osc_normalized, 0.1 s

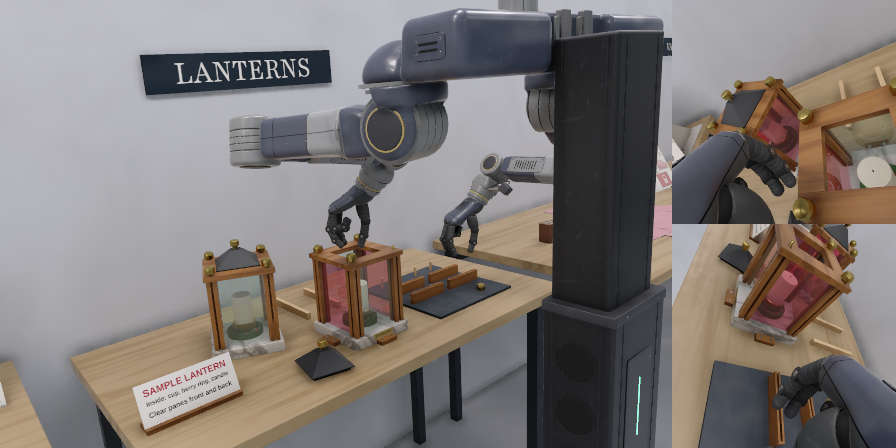R 439 -340 149, -1 0 -100, 44 90 0, 34, tips 15 22 125, 24 71 125, 6 71 126, -10 41 66, -21 39 59. L 438 41 259, 0 1 -100, -90 -43 0, 30, tips 15 -24 125, 23 -69 125, 6 -69 126, -10 -40 66, -21 -39 59. Base. Camera -504 792 591, 78 -59 -23, -62 -78 -8

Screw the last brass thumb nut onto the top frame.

[-0.001, -0.103, -0.076, 0.006, 0.003, 0.029, 0.30, 0.000, 0.000, 0.000, 0.000, 0.000, 0.000, 0.000, 0.000, 0.000, 0.000, 0.000, 0.000, 0.000, 0.000, 0.000, 0.000, 0.000, 0.000, 0.000, 0.000, 0.000, 0.38, 0.000, 0.000, 0.000, 0.000, 0.000, 0.000, 0.000, 0.000, 0.000, 0.000, 0.000, 0.000, 0.000, 0.000, 0.000, 0.000, 0.000, 0.000]
